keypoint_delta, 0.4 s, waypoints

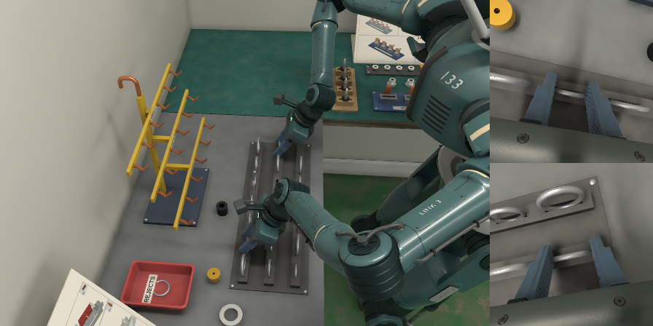R 62 935 972, -50 86 6, 12 0 99, 41. L -33 938 651, -50 87 6, 10 0 99, 33. Base. Camera 969, -3 72 70, 100 4 0

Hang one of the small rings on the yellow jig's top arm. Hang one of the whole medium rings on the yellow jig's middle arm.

R476417501500499506499499495 L476400519497499495498499506 B500500500
